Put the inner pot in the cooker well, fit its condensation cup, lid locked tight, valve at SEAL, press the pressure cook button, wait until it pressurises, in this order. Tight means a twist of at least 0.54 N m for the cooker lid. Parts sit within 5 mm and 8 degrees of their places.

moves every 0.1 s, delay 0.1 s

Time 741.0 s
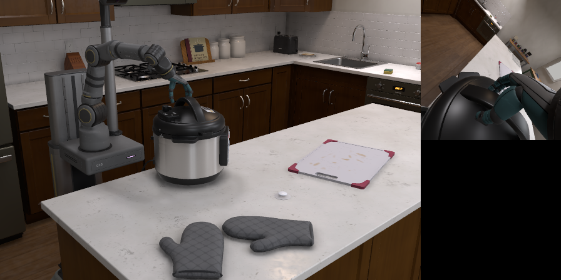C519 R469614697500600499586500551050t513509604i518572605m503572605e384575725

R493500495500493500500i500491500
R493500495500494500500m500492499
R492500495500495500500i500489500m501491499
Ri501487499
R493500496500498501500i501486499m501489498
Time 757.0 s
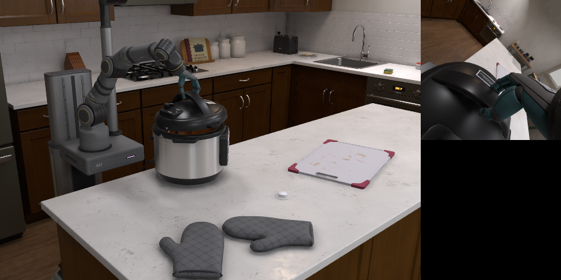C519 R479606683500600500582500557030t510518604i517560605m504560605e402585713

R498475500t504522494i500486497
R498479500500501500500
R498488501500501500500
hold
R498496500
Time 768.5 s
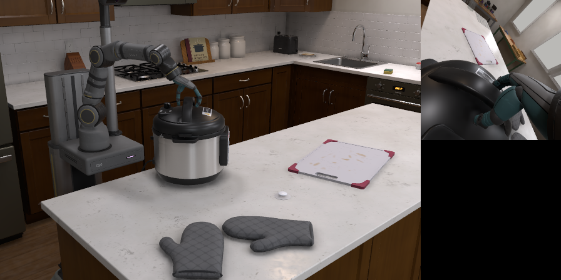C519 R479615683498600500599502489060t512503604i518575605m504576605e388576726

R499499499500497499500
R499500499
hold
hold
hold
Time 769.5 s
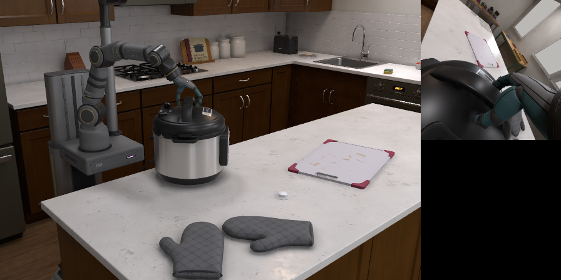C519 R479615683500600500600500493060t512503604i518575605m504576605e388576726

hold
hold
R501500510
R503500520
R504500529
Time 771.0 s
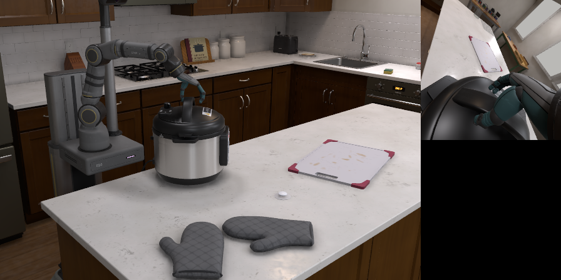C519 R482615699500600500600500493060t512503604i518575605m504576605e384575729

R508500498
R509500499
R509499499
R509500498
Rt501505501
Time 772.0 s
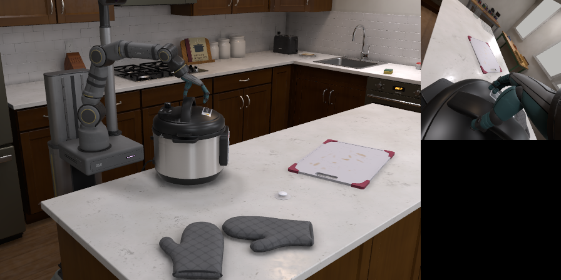C519 R486615699500600500600500493067t513496604i518575605m504576605e388576728

R503500499t500515500
Rt500516500
Rt500516500
Rt499516500
hold
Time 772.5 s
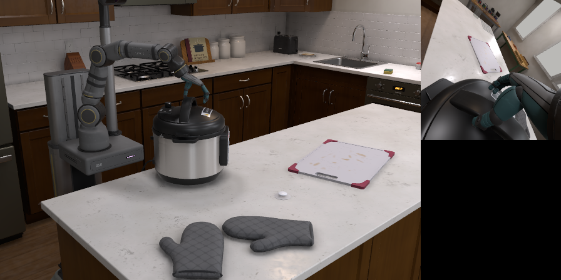C519 R485615699500600500600500493063t514500604i518575605m504576605e388576728

Rt499516500
Rt499517500
Rt499510501i500496500m500497500
R496499498t499505500i500494500m500495500
R489495498t499503500i500494500
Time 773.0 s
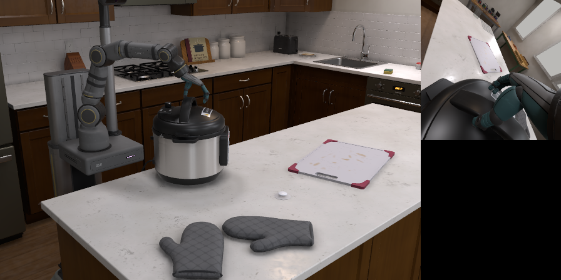C519 R486615699500600500600500493062t513499604i518574605m504575605e388576728

R487480498t499503500i500496500m500495500
R489465499500499500500t500507501i500497500m500498500
R488462498500496500500t501520499i500489499m500494499
R483469495500491500500t500503500i500499500m500498500
R473483492500486500500t499500500i500501500m500499500
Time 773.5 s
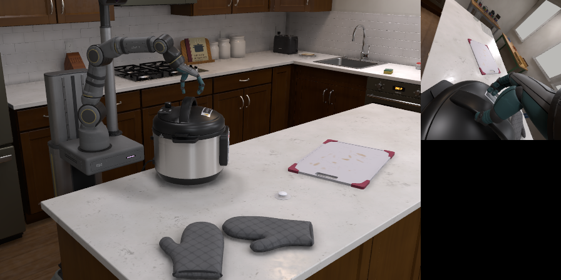C519 R481605698500600500600500495041t513512605i518564605m504568605e385575728

R466494490500482500500t499496500
R462502489500480500500i500503500
R461504489501479500500
R461505489501479500500
R464504489500480500500
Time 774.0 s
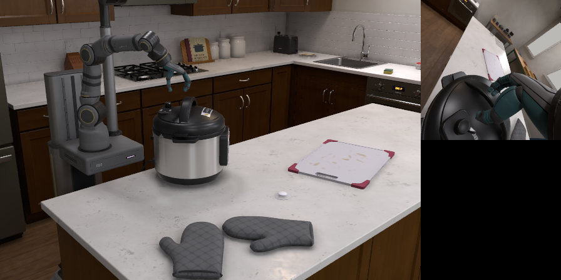C519 R466603694500600500597500522045t512510604i518568605m504568605e378574728

R475503492500486500500
R487501495
hold
R499500499
hold
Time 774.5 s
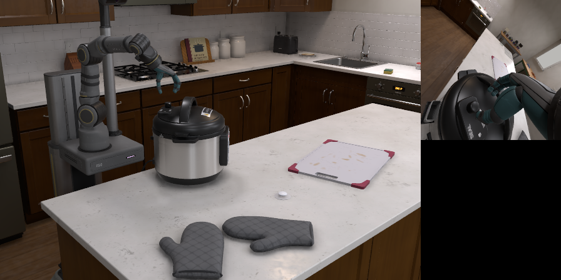C519 R458604692501600500593500537045t512510604i518568605m504568605e375574727

R500502499
R500510499500499501500
R499520499
R499525499
R499524498500499500500
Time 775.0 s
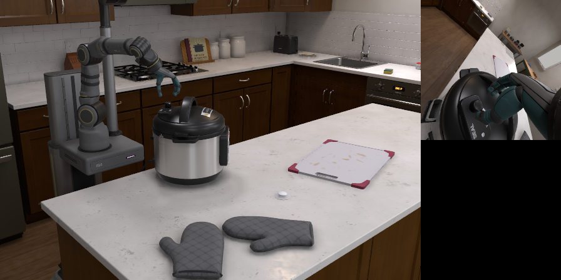C519 R458608692500600500593500538045t512510604i518568605m504568605e375574727

R499521499
R500518499
R500511499
hold
hold
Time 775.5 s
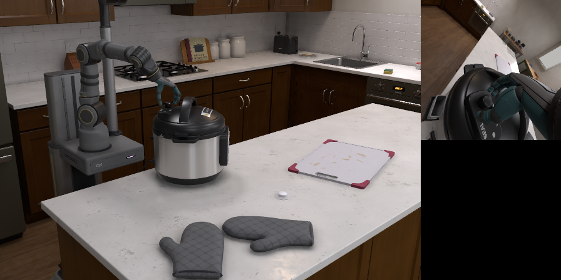C519 R458616692500600500592500539045t512510604i518568605m504568605e374574728

hold
Rt500503500i500497500m499498500
Rt500506500i500495500m499495500
Ri500495500
Rt500505500i500495500m500495500
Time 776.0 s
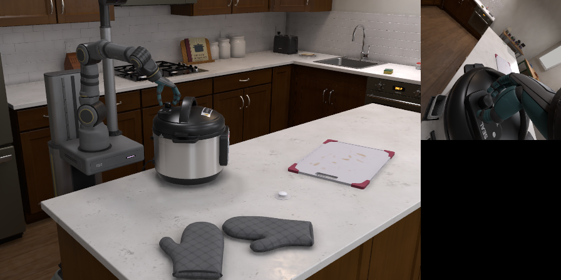C519 R458616692500600500592500538039t512513604i518565605m503565605e374574728

Rt500504500i500496500m500495500
Rt500504500i500496500m500495500
Rt500504500i500496500m500495500
Rt500504500i500496500m500496500
Rt500504500i500496500m500496500
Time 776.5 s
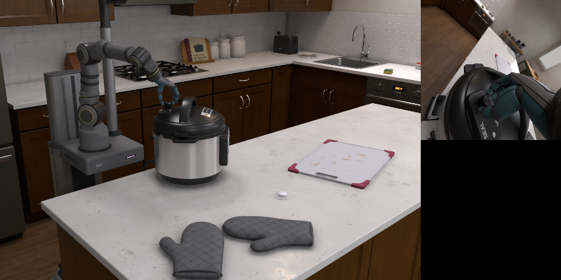C519 R458616692500600500592500538027t513519604i518559605m503558605e374574728

Rt500504500i500496500m500495500
Rt500504500i500496500
Rt500502500i500501500m501500500
Rt501514496i500491497m501496498
Rt503528488i499482493m501491496
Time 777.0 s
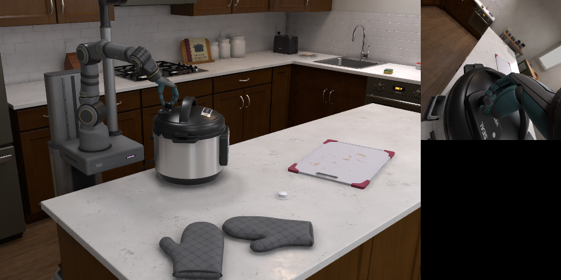C519 R458616692500600500592500538021t513522605i518557605m503555605e374574728

Rt505538480i499474489m500486494
Rt505536481
R500500499t503530486i499479492m500488495
Rt504529486i500480492
Rt504532484i500477491m501487495
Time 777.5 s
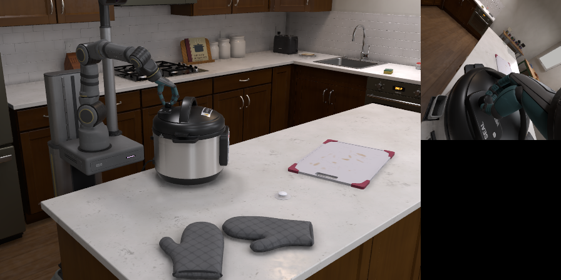C519 R458616692500600500592500539017t512525604i517555605m502554605e374574728

Rt505536481i499475489m502486494
Rt503530486i499479491m501488495
Rt503529487i499480492
Rt503527488i497482493m500489496
R501501499t503531485i497480492m501488495
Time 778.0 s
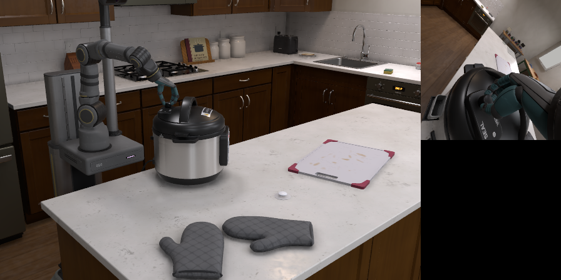C519 R458616692500600500592500538016t513525604i518554605m502554605e374574728

Rt505534482i499477490m502487494
Rt505536481i498476489m502486494
hold
Rm501486493
Ri496477489
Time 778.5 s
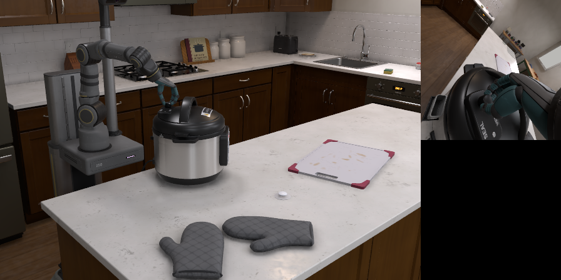C519 R458616692500600500592500538016t513525604i521553605m504554605e374574728

R500501499500508500500
R500501499500521500500
R500501499500538501500e470500506
R500501498500552501500
R501501497500560500500
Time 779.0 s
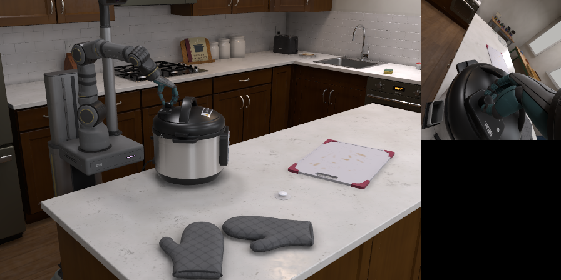C519 R458616692499600500599501511016t508525604i520552604m504555605e369573729

R501501496499564499500t512535481m500483493
R500500496499563499500t515535481m500483492
R500500496499561500500
R499500496499555500500t517535480m499482492
R499500496499548500500
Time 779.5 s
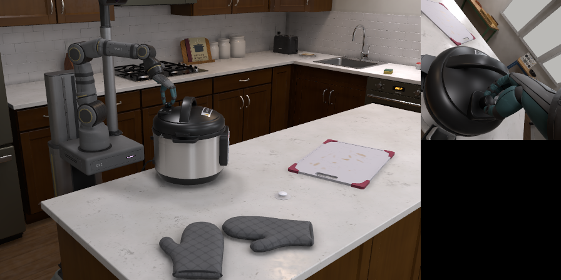C519 R459616692499600500571501429015t505526603i520551604m505556605e364574734

R498500496499535500500t518536480
R498500497500520500500
hold
Rt518537479m501485493
R498500498500501500500
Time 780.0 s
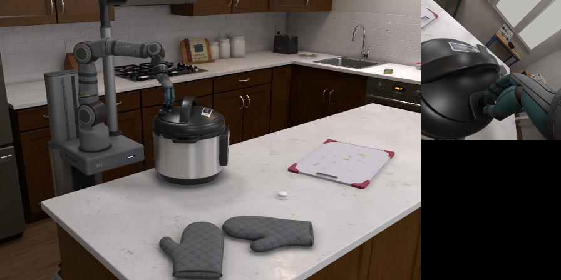C519 R459616692500600500539500408014t506526603i521551604m503554605e370573734

Rt519537479
hold
Rt520537478i496478489
Rt512521493i497488496m501492497
Rt499500500i500499500m500499500
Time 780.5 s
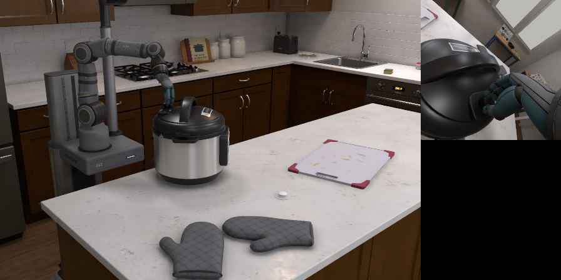C519 R459616692500600500539500408014t506526603i520551604m502554605e369573734

Rt500499500i500501500m500501500
Rt500499500i500501500m500502500
Rt501499500i500502500m500502500
Rt501498500i500502500m500503500
Rt504490500i500509500m500509500
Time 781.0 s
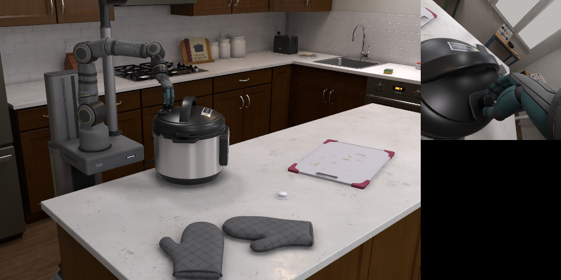C519 R458616692500600500539500408020t505523604i521555605m502557605e370573734

Rt506486501i498517500m500513500
Rt506489501i497515500m501510500
Ri497507500m501504500
Ri498500500
Rt501500500
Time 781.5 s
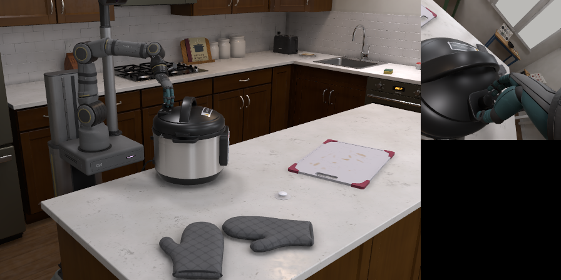C519 R458616692500600500538500408046t512510605i518570605m503568605e370573734

R500500499500496500500
R500500499500489500500
R500500499500484500500
R499500498500484500500
R499499498500488500500
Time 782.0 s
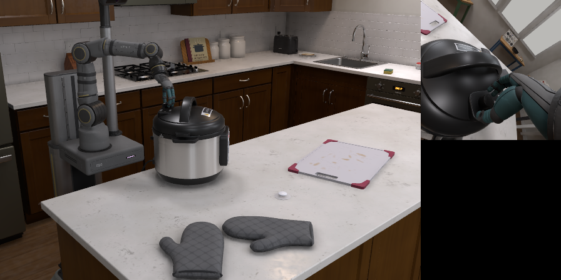C519 R458617692500600500550500413045t512510604i518568605m503568605e368573735

hold
hold
hold
R500500499
hold
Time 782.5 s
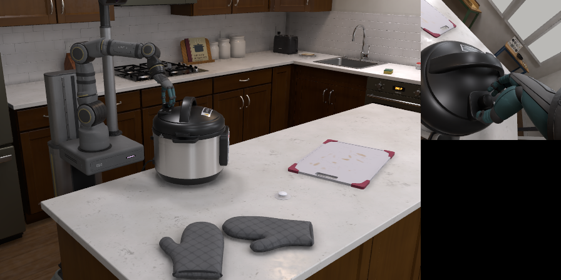C519 R458616692500600499556500417045t512510604i518568605m503568605e366573735

hold
hold
R500500500
hold
hold
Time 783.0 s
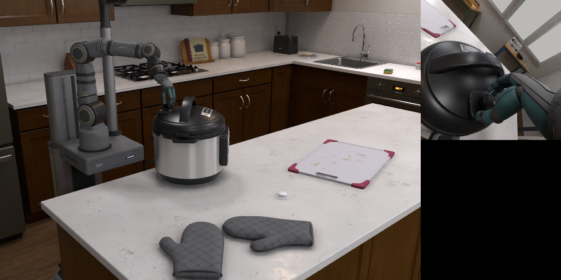C519 R458616692500600500556500417045t512510604i518568605m503568605e366573735

hold
R499484499501498500500
R499469498501496500500
R499460498501491500500
R499463498500487500500
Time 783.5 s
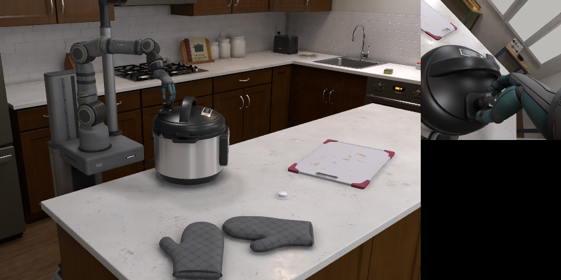C519 R458610692500600500559500419045t512510604i518568605m503568605e366573735

R500467499500484500500
R500470499500483500500
R500479499500488500500
hold
hold
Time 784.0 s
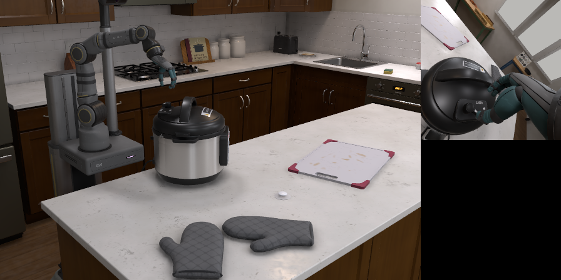C519 R458598692500600500574500433045t512510604i518568605m503568605e367573734

hold
hold
Rt504502500i500503500m500501500
Rt526515499i501514499m500510502
Rt543534488i502531493m500532499
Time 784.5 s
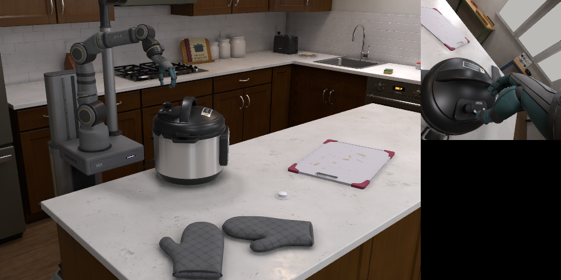C519 R458597692500600500574500433045t514511605i518570605m503568605e367573734

Rt542552474i504541484m500549489
Rt519560462i504537479m500545483
Rt492551466
Rt485531478i501510490
Rt489512492i499501499m501502498
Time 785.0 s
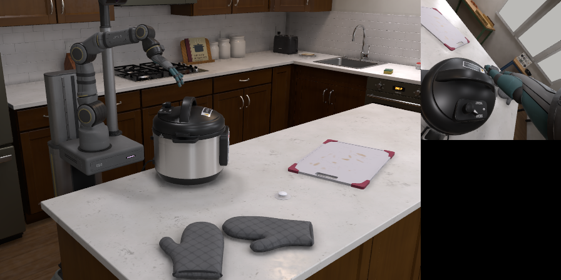C519 R458597692500600500574500433027t556580566i522617585m503622592e367573734

Rt497496504i494482515m500482511
Rt496483510i491453524m500443512
Rt488471511i494432519m501419485
Rt477463504i498439508m502433463
Rt475466496i500462498m502466461
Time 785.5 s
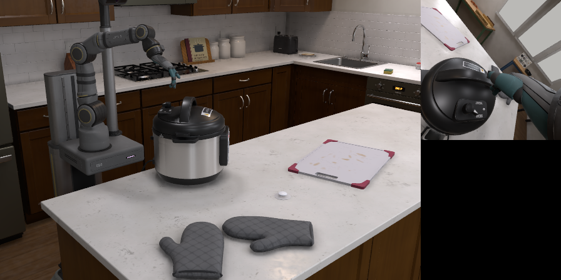C519 R458597692500600500574500433000t541568573i514567608m503555595e367573734

Rt481475495i500486498
Rt490488496m500498492
Rt495497498i500499500
Rt498498499i500497499m500500498 B501503500
Ri500497499 B504513500
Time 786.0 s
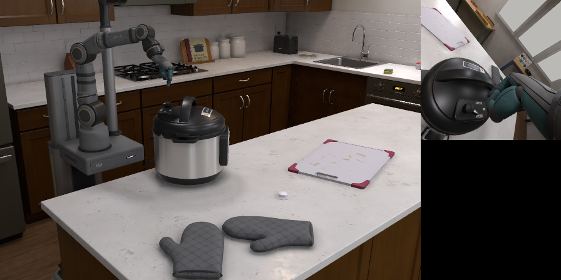C519 R458597692500600500574500433000t519539569i514543605m505536563e367573734

Rt499498499 B508527500
B512540500
B515551500
B517558499
B519561499
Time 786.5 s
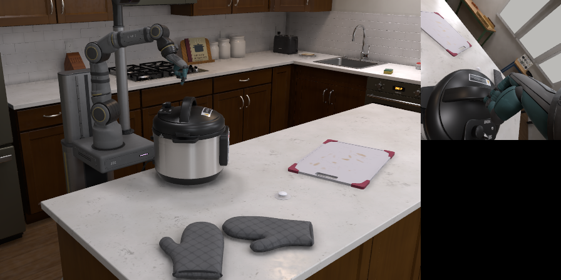C519 R475597699500600500574500433000t518537568i514540605m505537562e381573740

B519561500
B517557500
B514548499
B511537499
B507524500
